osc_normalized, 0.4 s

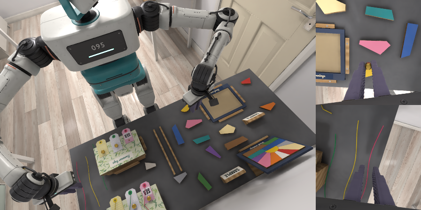R 523 -316 857, 0 0 -100, 19 -98 0, 19. L 398 305 900, 0 1 -100, 26 -96 -1, 15. Base. Camera 680 73 1598, -47 10 -88, 36 93 -9

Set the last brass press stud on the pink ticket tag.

[0.000, 0.000, 0.000, 0.000, 0.000, 0.000, 0.70, 0.041, -0.687, 0.057, 0.000, 0.000, 0.000, 1.00, 0.000, 0.000, 0.000]
